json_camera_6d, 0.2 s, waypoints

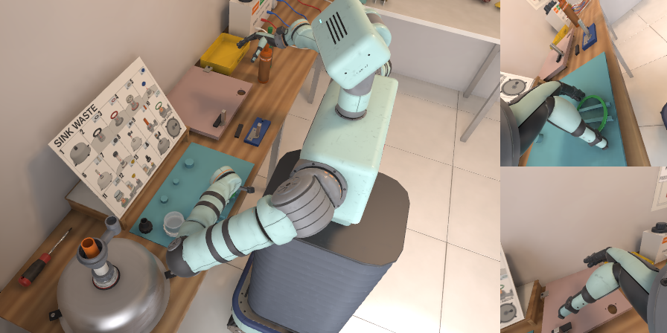R -14 -399 1335, -75 64 16, -48 -70 53, 81, tips 13 -10 103, 18 89 104, 3 90 105. L -83 79 1297, -6 63 77, 15 77 -62, 81, tips 13 8 104, 20 -86 105, 5 -87 105. Base. Camera 1839, 6 -63 -77
{"right": {"position": [-0.014, -0.399, 1.335], "rotation": [-0.453, -0.324, -0.831, -0.478, -0.699, 0.533], "gripper": 0.081, "thumb": [0.013, -0.010, 0.103], "index": [0.018, 0.089, 0.104], "middle": [0.003, 0.090, 0.105]}, "left": {"position": [-0.083, 0.079, 1.297], "rotation": [0.987, -0.075, 0.140, 0.146, 0.773, -0.618], "gripper": 0.081, "thumb": [0.013, 0.008, 0.104], "index": [0.020, -0.086, 0.105], "middle": [0.005, -0.087, 0.105]}, "base": [0.000, 0.000, 0.000]}

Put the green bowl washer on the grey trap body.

{"right": {"position": [-0.014, -0.399, 1.335], "rotation": [-0.453, -0.323, -0.831, -0.478, -0.699, 0.532], "gripper": 0.081, "thumb": [0.013, -0.010, 0.103], "index": [0.018, 0.089, 0.104], "middle": [0.003, 0.090, 0.105]}, "left": {"position": [-0.083, 0.079, 1.297], "rotation": [0.987, -0.075, 0.140, 0.146, 0.773, -0.618], "gripper": 0.072, "thumb": [0.013, 0.002, 0.105], "index": [0.020, -0.083, 0.105], "middle": [0.005, -0.083, 0.105]}, "base": [0.000, 0.000, 0.000]}
